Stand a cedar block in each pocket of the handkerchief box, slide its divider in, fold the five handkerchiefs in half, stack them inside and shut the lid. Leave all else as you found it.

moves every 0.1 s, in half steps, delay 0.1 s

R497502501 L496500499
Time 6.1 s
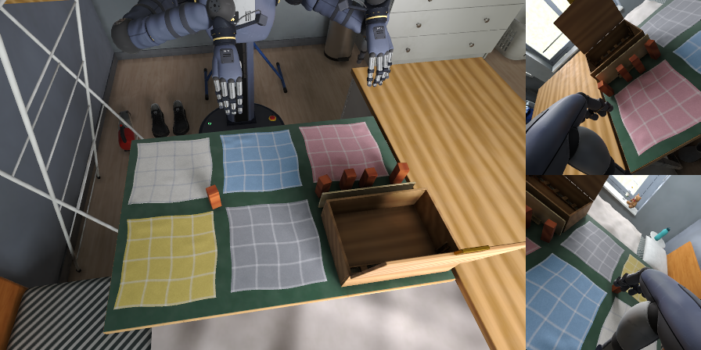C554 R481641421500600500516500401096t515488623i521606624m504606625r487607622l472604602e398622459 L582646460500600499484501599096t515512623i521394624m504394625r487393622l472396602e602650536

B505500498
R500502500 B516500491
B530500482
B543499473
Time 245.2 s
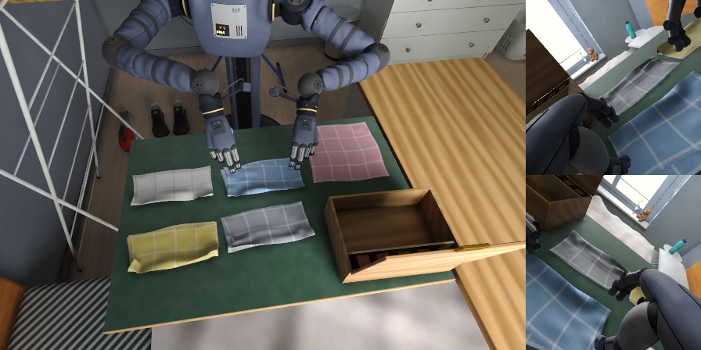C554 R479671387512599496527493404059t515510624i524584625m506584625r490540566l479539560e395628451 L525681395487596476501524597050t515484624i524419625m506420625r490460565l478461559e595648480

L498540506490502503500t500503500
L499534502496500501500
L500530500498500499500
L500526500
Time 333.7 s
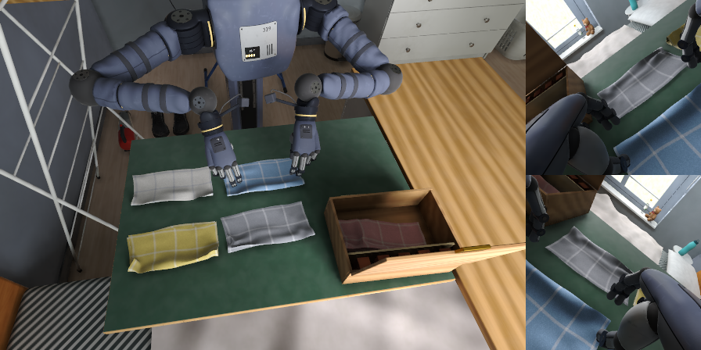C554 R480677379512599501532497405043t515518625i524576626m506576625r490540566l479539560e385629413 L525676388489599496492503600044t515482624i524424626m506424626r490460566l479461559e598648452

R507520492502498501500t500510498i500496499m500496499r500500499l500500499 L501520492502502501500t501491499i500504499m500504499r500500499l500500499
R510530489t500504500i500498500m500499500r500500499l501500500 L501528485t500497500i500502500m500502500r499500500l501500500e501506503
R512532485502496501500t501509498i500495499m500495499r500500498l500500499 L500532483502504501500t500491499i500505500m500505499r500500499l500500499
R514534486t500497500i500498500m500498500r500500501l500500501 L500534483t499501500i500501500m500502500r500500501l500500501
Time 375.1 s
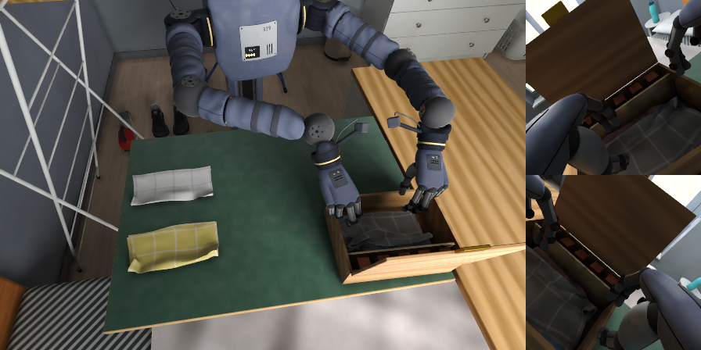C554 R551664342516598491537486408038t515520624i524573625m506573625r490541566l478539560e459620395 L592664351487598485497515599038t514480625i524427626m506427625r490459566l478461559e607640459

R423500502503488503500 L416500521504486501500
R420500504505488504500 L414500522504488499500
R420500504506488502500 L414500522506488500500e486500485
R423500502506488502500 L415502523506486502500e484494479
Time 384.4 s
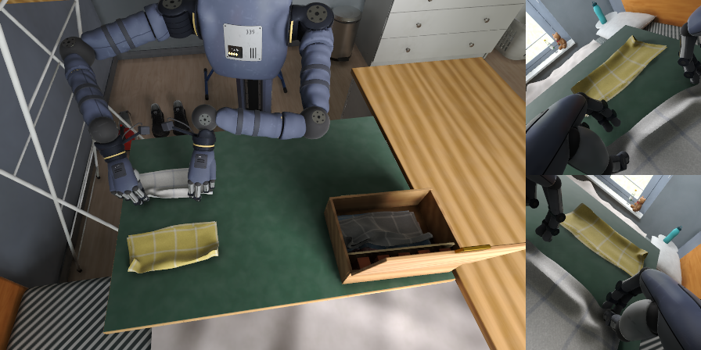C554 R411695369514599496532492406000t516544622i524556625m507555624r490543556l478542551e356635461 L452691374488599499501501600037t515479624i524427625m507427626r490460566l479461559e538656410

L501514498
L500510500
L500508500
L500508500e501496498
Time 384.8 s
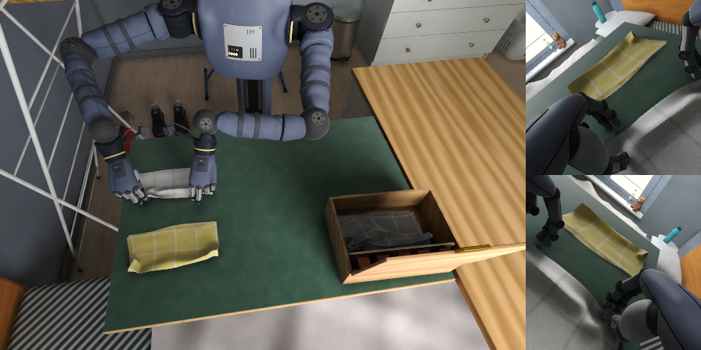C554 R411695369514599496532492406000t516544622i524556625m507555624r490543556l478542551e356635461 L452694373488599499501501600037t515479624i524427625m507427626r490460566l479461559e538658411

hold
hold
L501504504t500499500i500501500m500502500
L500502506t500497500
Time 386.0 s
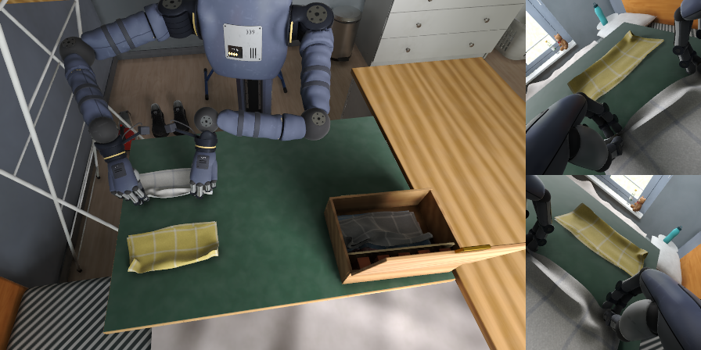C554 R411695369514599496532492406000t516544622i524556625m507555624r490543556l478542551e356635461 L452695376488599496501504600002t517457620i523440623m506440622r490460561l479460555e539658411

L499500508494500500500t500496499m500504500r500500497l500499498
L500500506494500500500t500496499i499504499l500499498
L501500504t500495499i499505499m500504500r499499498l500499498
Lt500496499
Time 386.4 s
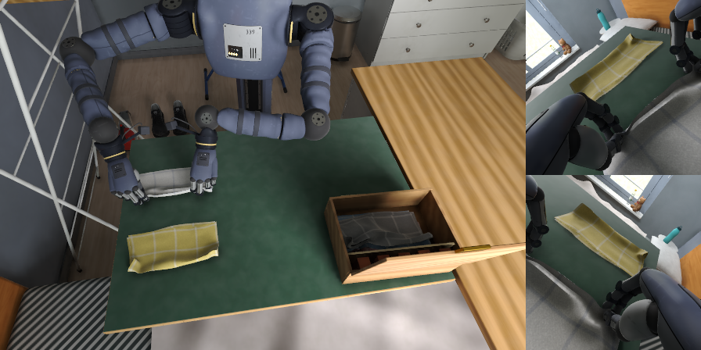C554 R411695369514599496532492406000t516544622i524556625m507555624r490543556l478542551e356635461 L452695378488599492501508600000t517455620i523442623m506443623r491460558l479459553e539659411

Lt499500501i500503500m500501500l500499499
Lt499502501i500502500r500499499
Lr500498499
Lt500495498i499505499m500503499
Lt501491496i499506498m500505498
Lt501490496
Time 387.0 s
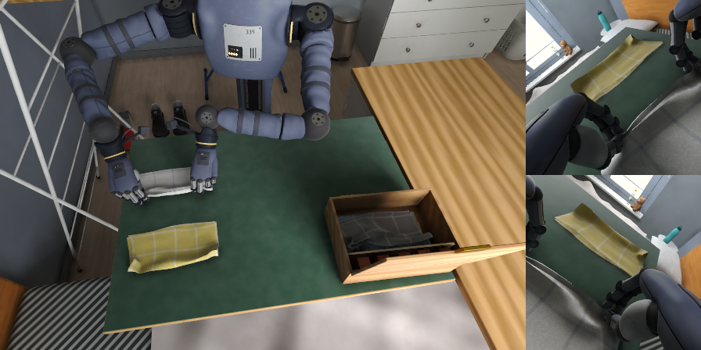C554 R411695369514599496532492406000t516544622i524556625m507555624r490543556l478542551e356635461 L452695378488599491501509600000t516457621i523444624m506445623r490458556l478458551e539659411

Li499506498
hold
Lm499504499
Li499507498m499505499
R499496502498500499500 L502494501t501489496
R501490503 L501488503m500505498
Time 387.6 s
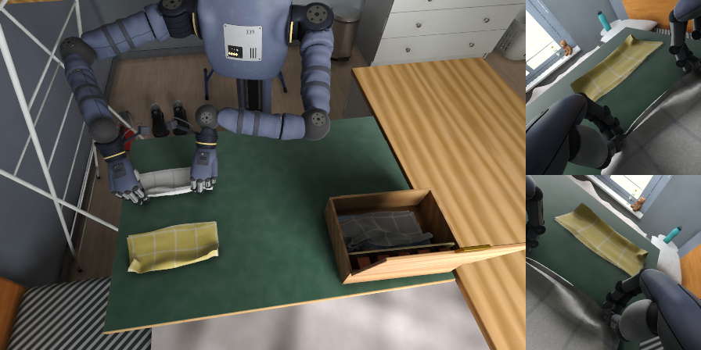C554 R411695369514599496532492406000t516544622i524556625m507555624r490543556l478542551e356635461 L452695378488599491501509600000t516457621i523444624m506446623r490457556l478458551e539659411

R501484504 L499484502
R501480504 L499482504t501488495i499508497
R501480504 L499480504
R501480504 L499478504m500505497
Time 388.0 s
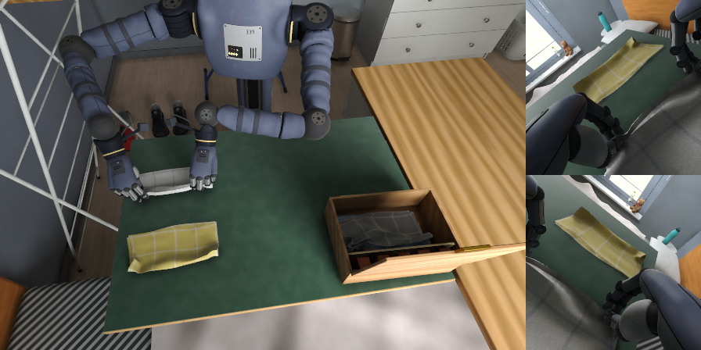C554 R411692369514599495532491406000t516544622i524556625m507555624r490543556l478542551e355634462 L452692378488599491501509600000t516456622i523444625m506447623r490457556l478458551e539658411

R501480504 L498478506
R502478507 L500478506501502503500
R501476509 L500476506
R499476510 L500476506
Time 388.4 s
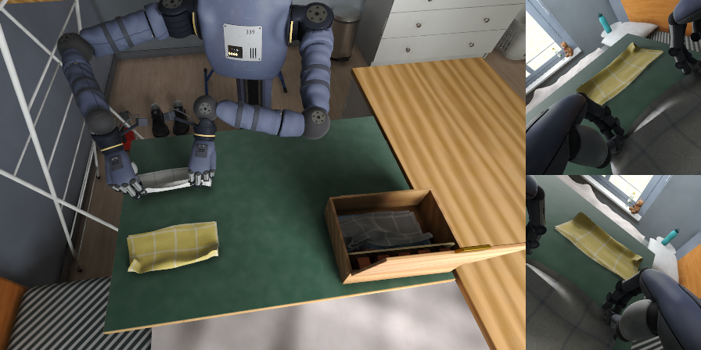C554 R411688370514599495532491406000t516544622i524556625m507555624r490543556l478542551e355633463 L452688379488599492501509600000t516456622i524444625m506446623r490457556l478458551e538656410

R499476510 L497476508
R499478508 L497478508e498484495
R500480506 L500482506
R498486506 L499486502
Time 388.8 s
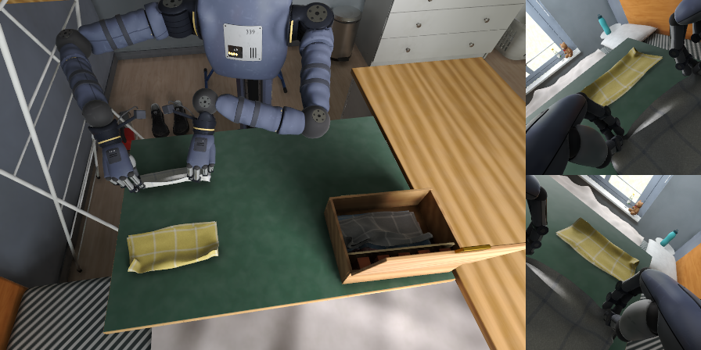C554 R411683372514599495532491406000t516544622i524556625m507555624r490543556l478542551e354631465 L452683381487599492502508600000t516456622i524444625m506446623r490457556l478458551e538654409

L499492502
hold
hold
hold
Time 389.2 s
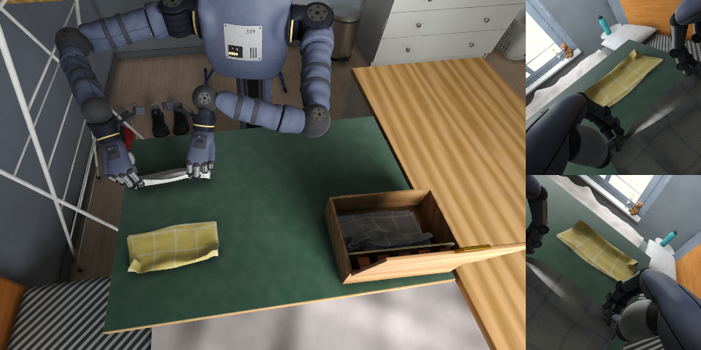C554 R411681373514599495532491406000t516544622i524556625m507555624r490543556l478542551e353630466 L452681381487599492502508600000t516456622i524444625m506446623r490457556l478458551e538653409

hold
hold
L498500499
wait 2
L497500501
hold
R499498502
R499490502 L500492500
R499480504 L499482502
R498472506 L499472504
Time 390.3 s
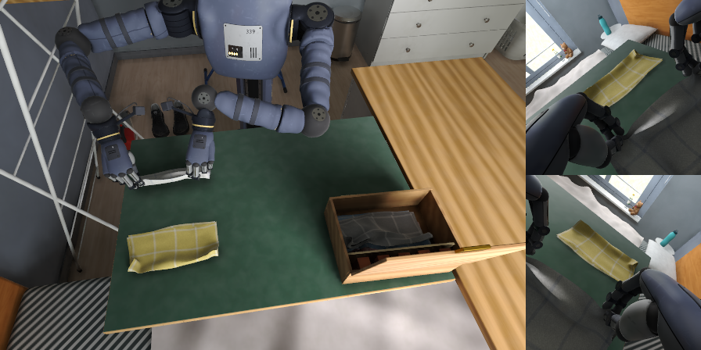C554 R411681373514599495532491406000t516544622i524556625m507555624r490543556l478542551e353630466 L451680381487599492502508600000t516456622i524444625m506446623r490457556l478458551e537653409

R498468506 L501468504
R501466504 L501464504499502502500
R501464504501500498500 L499464504
R501462504 L501464503e498478493
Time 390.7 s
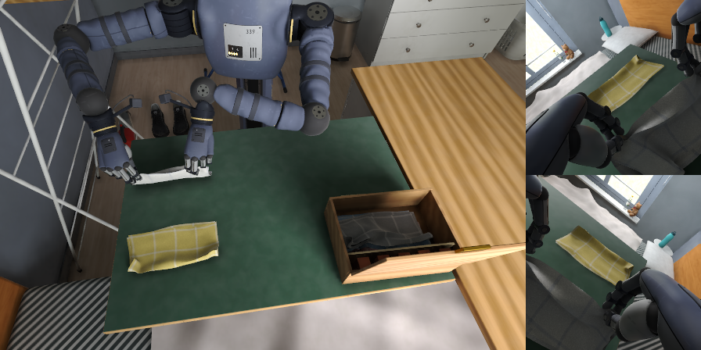C554 R410674374514599495532491406000t516544622i524556625m507555624r490543556l478542551e353628467 L451674382487599492502509600000t516456622i524444625m506446623r490457556l478458551e537650408

R501460503e499482502 L502462501e502460488
R506460500 L506458496500502500500e509448486
R510458495500502500500 L510456491e517444487
R519456490 L519456483500502500500e523442489
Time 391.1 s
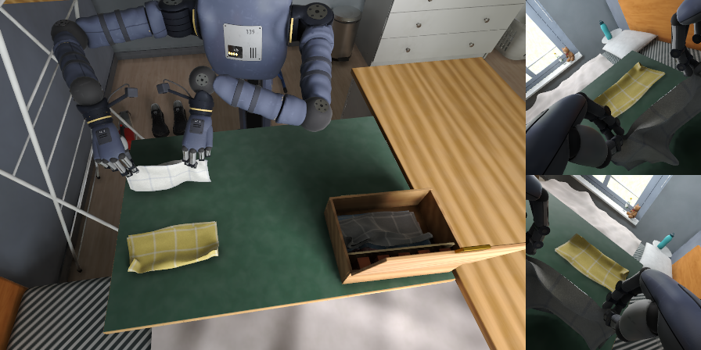C554 R411666375515599495531491405000t516544622i524556625m507555624r490543556l478542551e353625467 L452666382486599492503509600000t516456622i524444625m506446623r490457556l478458551e537643406

R526454486500502500500 L525456477
R529456483500504500500 L531458473500504500500
R532458482500504500500 L532460471
R535462480500504500500 L537462468500504500500
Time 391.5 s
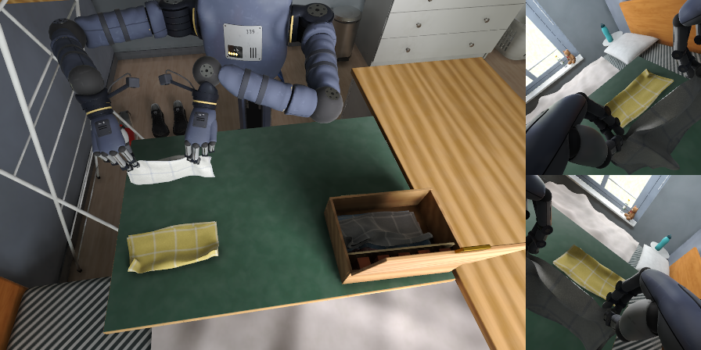C554 R416657372515599495529491405000t516544622i524556625m507555624r490543556l478542551e355622462 L457657378486599492505509599000t516456622i524444625m506446623r490457556l478458551e543634404

R537466479500506500500 L539466467500506500500
R540468478500508500500 L542468466500508500500
R543468475500508500500 L545470463500508500500
R546472472499508502500 L548470460500508500500
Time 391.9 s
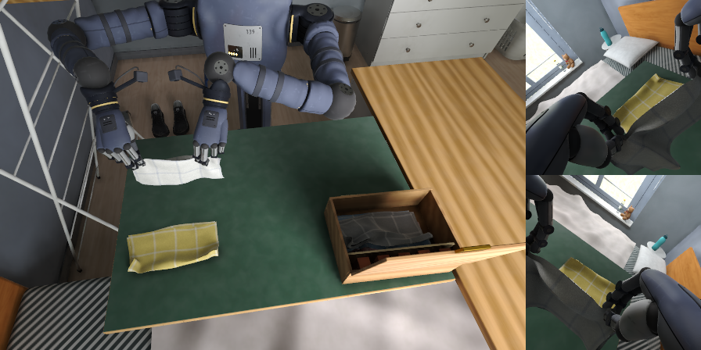C554 R423649368515599495525491404000t516544622i524556625m507555624r490543556l478542551e359619455 L465649371486599493509509599000t516456622i524444625m506446623r490457556l478458551e551631405

R550474471499508502500 L549474458500508500500e542488506
R550478471500510500500 L549478458500510500500e538494507
R548482472500510500500 L548482460500510500500e533506508
R548486472498510499500 L548486460500508500500e535504508
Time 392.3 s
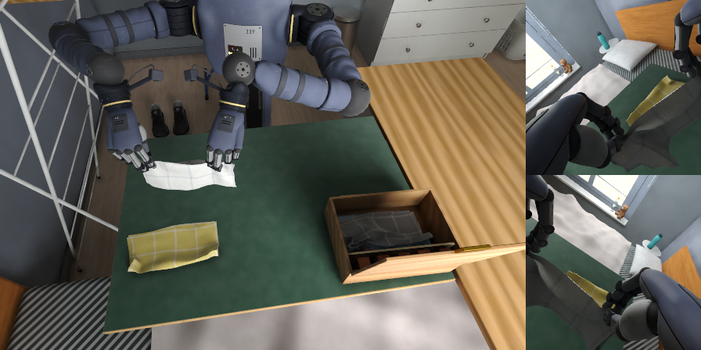C554 R434643362514599494519491402000t516544622i524556625m507555624r490543556l478542551e367615445 L475643362486599494515509598000t516456622i524444625m506446623r490457556l478458551e559629406

R548488472498508499500e538482465 L546488459500508500500
R548488472500508500500 L548488460500508500500
R548486472500508500500 L548488462499508502500
R547494474500508500500 L548494462500508500500
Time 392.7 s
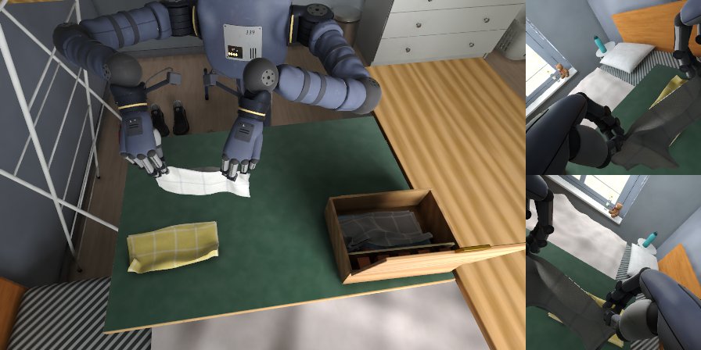C554 R444640356514599492513491401000t516544622i524556625m507555624r490543556l478542551e375611437 L485640354485599495522508597000t516456622i524444625m506446623r490457556l478458551e567628408

R548492472498508499500 L547492457498508499500
R548492472498510499500 L546492459498508499500
R548492472500510500500 L546494459500508500500
R550494473500508500500 L546496459500510500500
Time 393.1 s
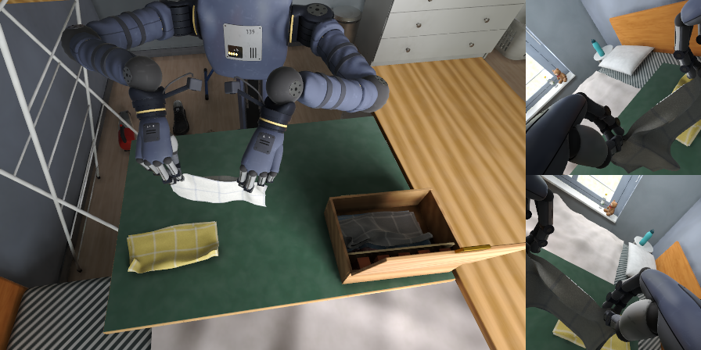C554 R454639350514599491506491401000t516544622i524556625m507555624r490543556l478542551e385609430 L496639345485599495528509596000t516456622i524444625m506446623r490457556l478458551e572628410

R550498473500508500500 L548498460500510500500
R549498471500508500500 L548498460499508502500
R551498469498510499500 L549498458500508500500
R555498471497510501500 L550500454500510500500
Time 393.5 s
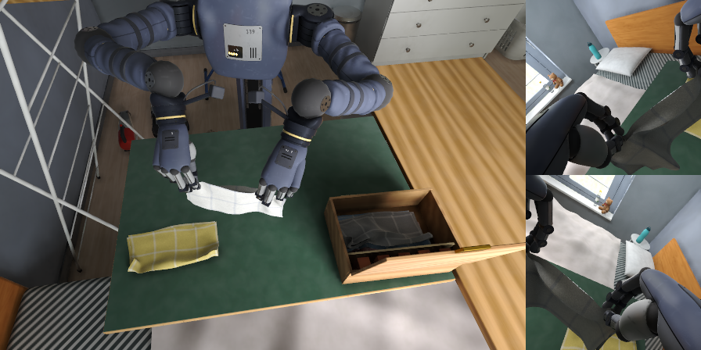C554 R465638344513599491500491400000t516544622i524556625m507555624r490543556l478542551e397607424 L506638337484599497534509594000t516456622i524444625m506446623r490457556l478458551e574628411

R557500469499510502500 L552498455498510499500
R556500467500510500500 L552498455498508499500
R556500469500510500500 L552498455500508500500
R550498473498508499500 L546500459500510500500
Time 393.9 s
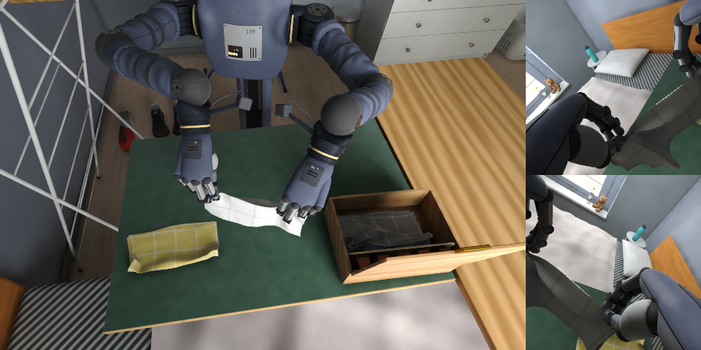C554 R477638337512599490493491401000t516544622i524556625m507555624r490543556l478542551e412606420 L517638327485599497540509591000t516456621i524444625m506446623r490457556l478458551e574627411

R545498476498508499500 L541498463498508499500
R537498479498508499500 L534498470498506499500
R529500483 L528498476500504500500
R516500491500502500500 L515500486500502500500
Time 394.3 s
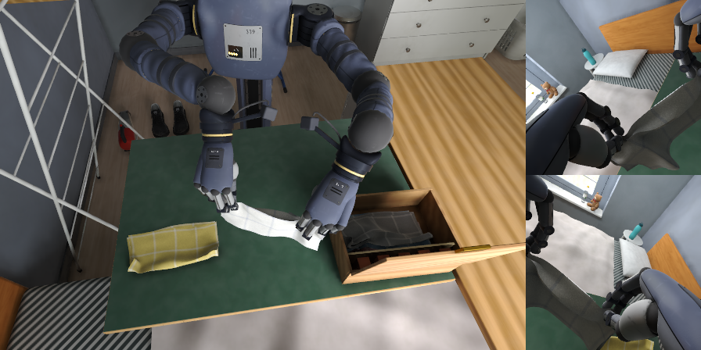C554 R486638332512599489487491401000t517544622i524556625m507555624r490543556l478542551e427606418 L526638319484599498546509588000t516456621i524444625m506446623r490457556l478458551e570624409

L503500497
hold
hold
hold
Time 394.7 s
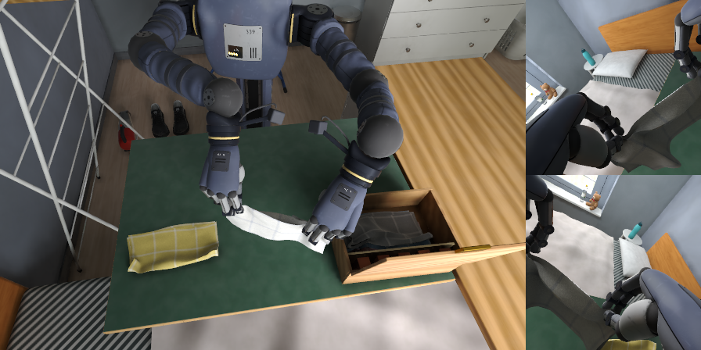C554 R489638330512599489486491401000t517544622i524556625m507555624r490543556l478542551e431606418 L528638317484599499547509588000t516456621i524444625m506446623r490457556l478458551e568623409

hold
hold
L500498500
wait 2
L500500500
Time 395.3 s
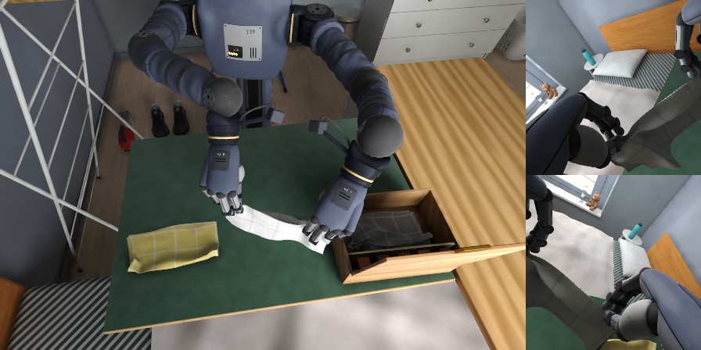C554 R489638331512599489486491401000t517544622i524556625m507555624r490543556l478542551e431606418 L528638317484599499547509588000t516456621i524444625m506446623r490457556l478458551e568623409

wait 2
B500500507
B500500521
L504500501 B500500538
R508500501 L508500501 B500500553
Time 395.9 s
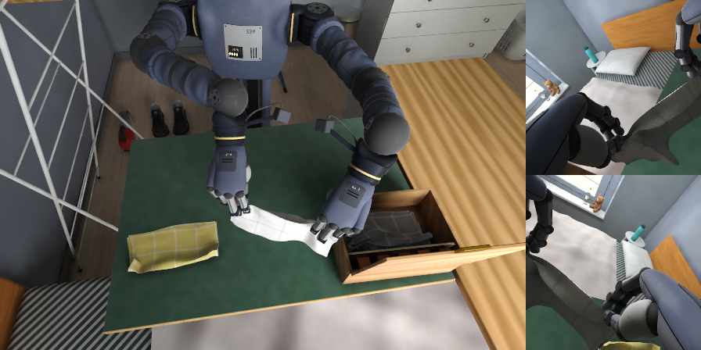C554 R495638331512599489490491401000t517544622i524556625m507555624r490543556l478542551e433606417 L535638319485599498543509590000t516456621i524444625m506446623r490457556l478458551e571623411

L510500501 B500500563
R506498502 B500500569
B500500571
B500500570
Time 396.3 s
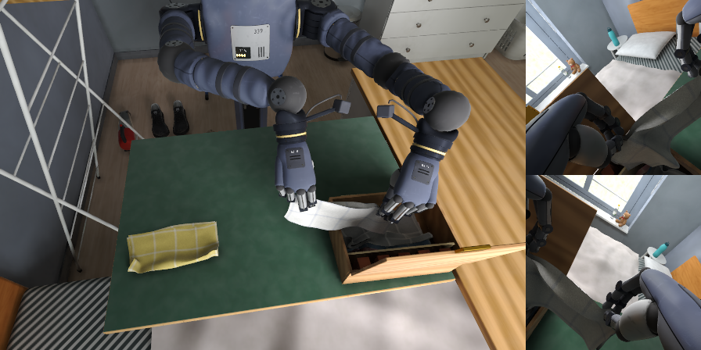C554 R529638335514599492508491401000t516544622i524556625m507555624r490543556l478542551e450606409 L571638331485599495526509596000t516456621i524444625m506446623r490457556l478458551e587623427

B500500564
B500500554
B500500541
R494500498 L494498498 B500500526
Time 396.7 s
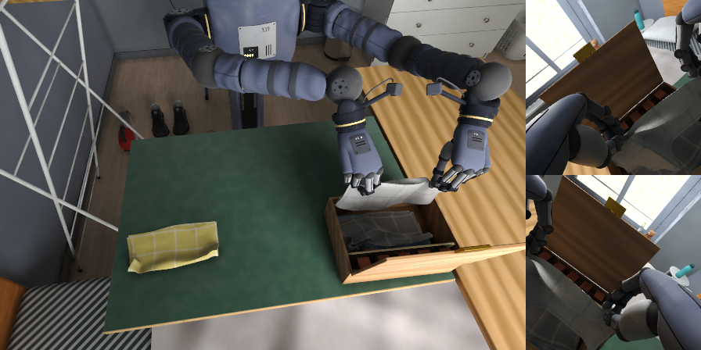C554 R560638346515599494526491404000t516544622i524556625m507555624r490543556l478542551e470606404 L602638350486599492508509599000t516456621i524444625m506446623r490457556l478458551e601623447

B500500511
R492500497 L492498497
hold
R498500499 L498500499
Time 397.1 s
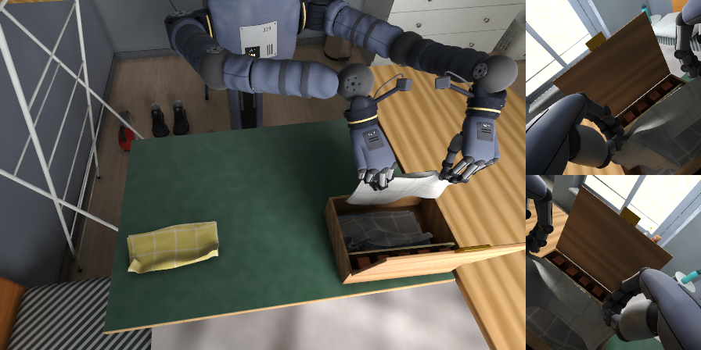C554 R564638348515599495529491405000t516544622i524556625m507555624r490543556l478542551e475606403 L606638353486599492505509599000t516456621i524444625m506446623r490457556l478458551e604623453

hold
hold
hold
hold
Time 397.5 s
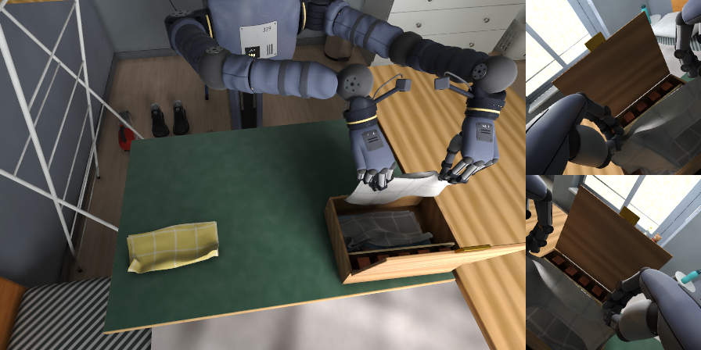C554 R564638348515599495529491405000t516544622i524556625m507555624r490543556l478542551e475606403 L606638353486599492505509599000t516456621i524444625m506446623r490457556l478458551e604623453

hold
hold
hold
R501504496 L501506496
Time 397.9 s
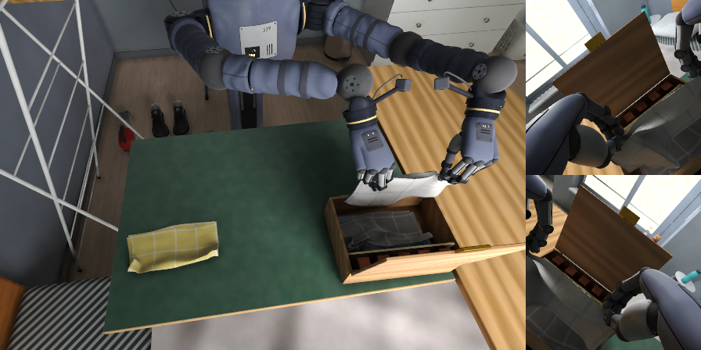C554 R564638348515599495529491405000t516544622i524556625m507555624r490543556l478542551e475606403 L606638353486599492505509599000t516456621i524444625m506446623r490457556l478458551e604623453

R501510490 L501510492
R503518486 L503516486
R503520484 L503518484
R503522484 L503522484
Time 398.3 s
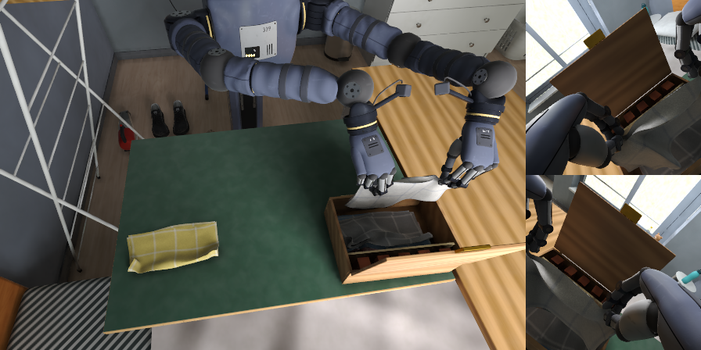C554 R565641346515599495529491405000t516544622i524556625m507555624r490543556l478542551e476607403 L607641351486599492505509599000t516456621i524444625m506446623r490457556l478458551e602623451

R503522484 L503522486
R503524486 L502524488
R503524491 L501524490
R503526492 L503526492
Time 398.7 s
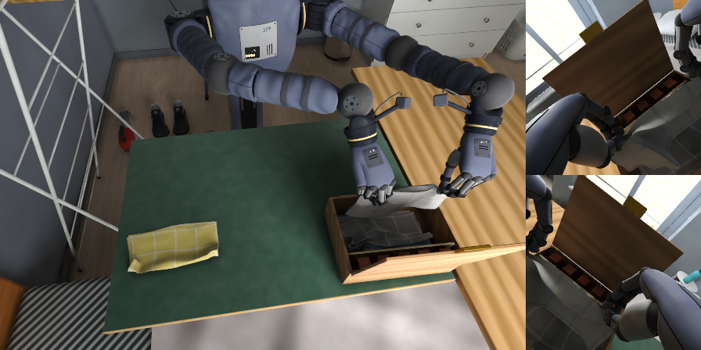C554 R566646343515599495529491405000t516544622i524556625m507555624r490543556l478542551e478610404 L607646348486599492505509599000t516456621i524444625m506446623r490457556l478458551e600624449

R499530496 L501528496
R499532497 L501532498
R499532497 L501534498
R501530498 L501530498
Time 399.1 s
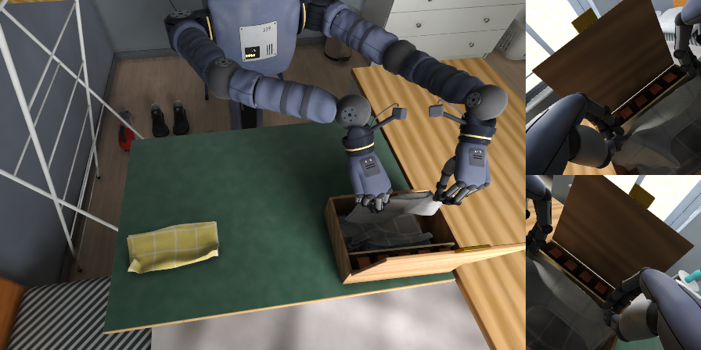C554 R566652342515599495529491405000t516544622i524556625m507555624r490543556l478542551e479613403 L608652347486599492505509599000t516456621i524444625m506446623r490457556l478458551e599627449

R500526500502500501500 L500526500
R501520504 L499520504
R499514508 L499512508
R497510514 L499508515
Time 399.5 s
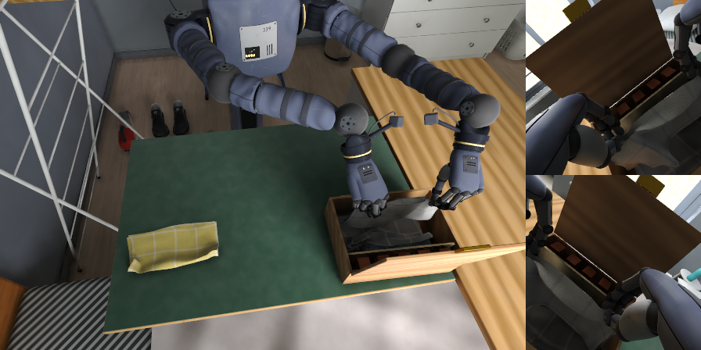C554 R566657342515599496529492405000t516544622i524556625m507555624r490543556l478542551e479616403 L608657347486599492505509599000t516456621i524444625m506446623r490457556l478458551e600631449

R497508520 L498508518
R498508523 L496508522
R496506522 L496508522
R496506522 L496506522
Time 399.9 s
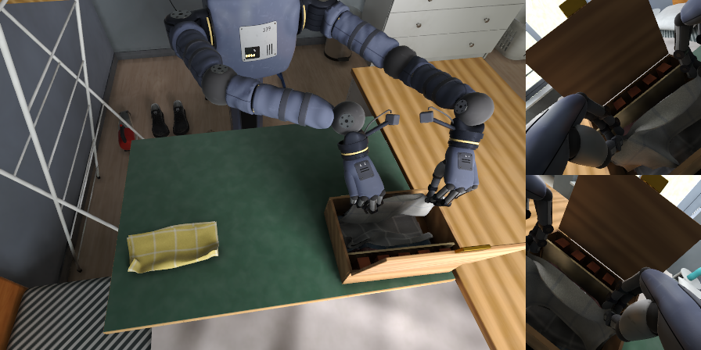C554 R566659346515599496529491405000t516544622i524556625m507555624r490543556l478542551e476616401 L607659351487599492505509599000t516456621i524444625m506446623r490457556l478458551e604634454

R497504520 L496506522
R497504520502500501500 L496504522502500501500
R496504522 L496504522
R497504520502500501500 L498504518503500499500
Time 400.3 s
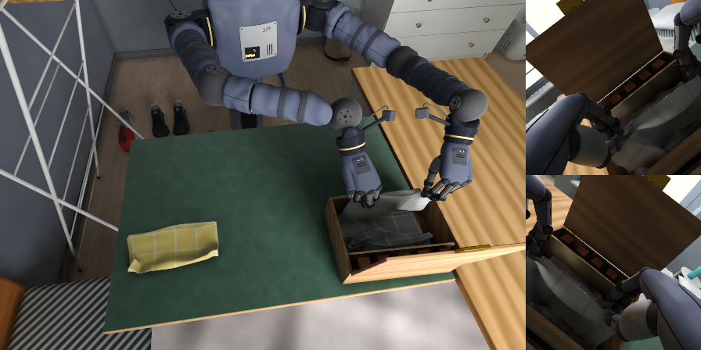C554 R565660351515599496529492405000t516544622i524556625m507555624r490543556l478542551e473616400 L606660356486599492505508600000t516456621i524444625m506446623r490457556l478458551e608637458

R497504516502500501500 L498504516
R498506512 L498506512502502501500e509500512
R499508508 L499508508
R498510506 L498508506
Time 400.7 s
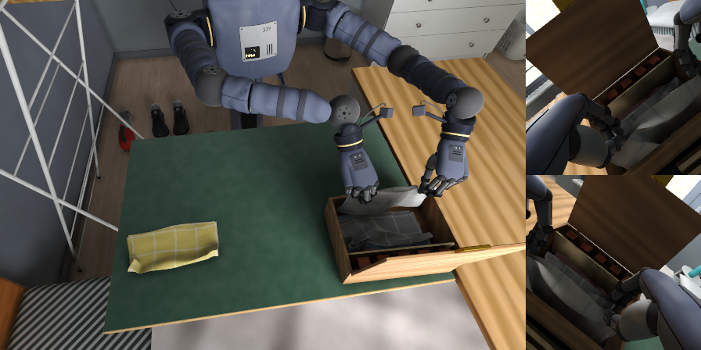C554 R565662354514599497529493405000t516544622i524556625m507555624r490543556l478542551e471616399 L606662359487599494506507600000t516456621i524444625m506446623r490457556l478458551e610639461

R499512504 L498512506
R499514502 L499514502
R500516500 L501516498
R501516498 L501516498
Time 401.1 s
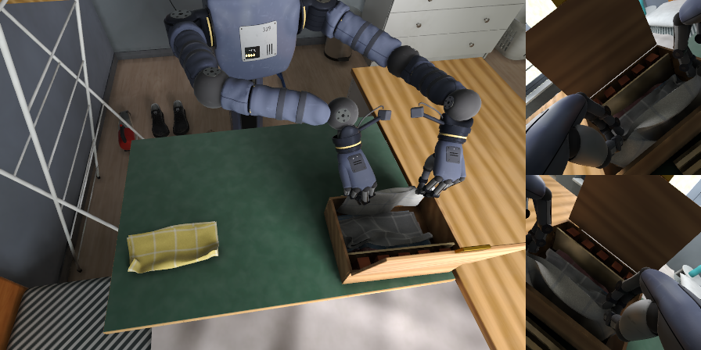C554 R564664354514599497529493405000t516544622i524556625m507555624r490543556l478542551e471617399 L606664360486599494506507600000t516456621i524444625m506446623r490457556l478458551e611640463

R501514498 L501514498
L501508498
hold
hold
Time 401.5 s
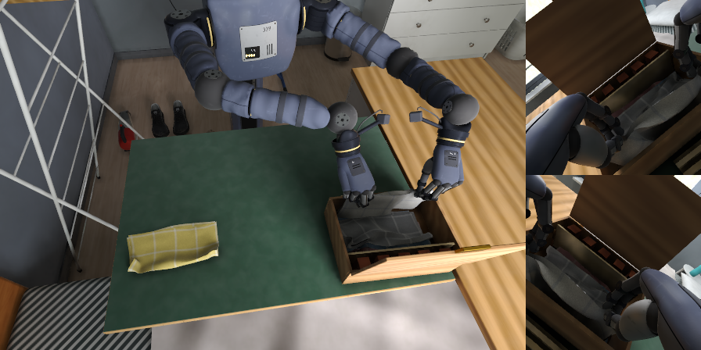C554 R564667354514599497529493405000t516544622i524556625m507555624r490543556l478542551e471619399 L606667359486599494506507600000t516456621i524444625m506446623r490457556l478458551e610641462

R500500500
hold
L500502500
R499504497498500499500 L499504497498498499500
R499510496496500499500 L499510496496498501500
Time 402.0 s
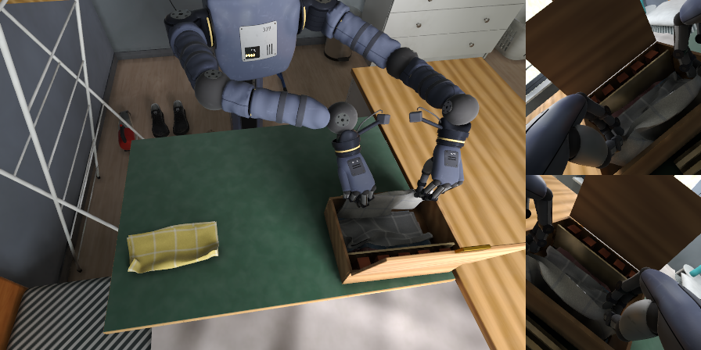C554 R565667354514599497529493405000t516544622i524556625m507555624r490543556l478542551e471619399 L606667359486599494506507600000t516456621i524444625m506446623r490457556l478458551e610641462

R501514492496500499500 L500512494496500501500
R501514490496500499500 L503514491496500501500
R502516488494500498500 L502516488496500501500
R501516485494500498500 L501516485494500500500
